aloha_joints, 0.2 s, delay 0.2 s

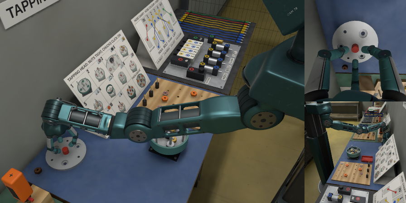R joints -34 65 39 -29 -76 -133, 636 311 47, 0 0 -100, -97 23 0, 38, tips 0 -27 153, 24 14 153, -24 14 153. Torso joints 589. Base. Camera -31 573 846, 47 -56 -68, -77 -64 -1
[-0.591, 1.136, 0.685, -0.506, -1.334, -2.320, 0.26, 0.000, -0.027, 0.153, 0.024, 0.014, 0.153, -0.024, 0.014, 0.153, 0.589, 0.000, 0.000, 0.000]

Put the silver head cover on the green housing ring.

[-0.590, 1.117, 0.616, -0.518, -1.258, -2.277, 0.26, 0.000, -0.027, 0.153, 0.024, 0.014, 0.153, -0.024, 0.014, 0.153, 0.589, 0.000, 0.000, 0.000]
